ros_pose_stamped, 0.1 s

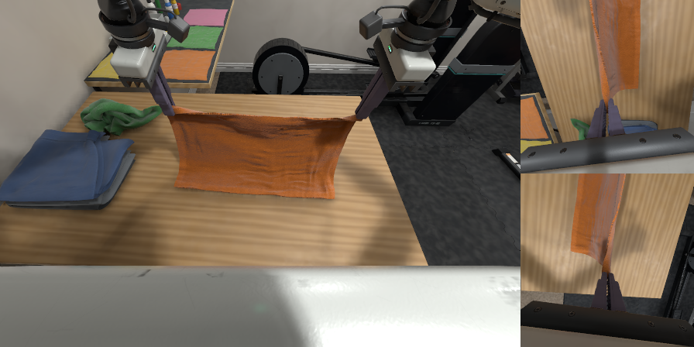R 519 -249 1015, 14 -1 -99, 99 -3 14, 3. L 532 225 1015, 14 9 -99, -99 3 -14, 6. Base. Head 0 57. Camera 140 0 1330, 54 0 -84, 0 -100 0
right_pose: {position: {x: 0.5190, y: -0.2489, z: 1.0153}, orientation: {x: 0.714, y: 0.696, z: 0.047, w: 0.049}}
right_gripper: {position: 0.0032}
left_pose: {position: {x: 0.5325, y: 0.2247, z: 1.0153}, orientation: {x: -0.697, y: 0.712, z: -0.019, w: 0.081}}
left_gripper: {position: 0.0064}
base: {forward: 0.0000, left: 0.0000, turn_left: 0.000}
head: {pan: -0.001, tilt: 1.000}

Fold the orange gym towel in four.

right_pose: {position: {x: 0.5407, y: -0.2499, z: 0.9993}, orientation: {x: 0.714, y: 0.696, z: 0.056, w: 0.058}}
right_gripper: {position: 0.0060}
left_pose: {position: {x: 0.5543, y: 0.2237, z: 0.9993}, orientation: {x: -0.697, y: 0.711, z: -0.025, w: 0.087}}
left_gripper: {position: 0.0077}
base: {forward: -0.0002, left: 0.0000, turn_left: 0.000}
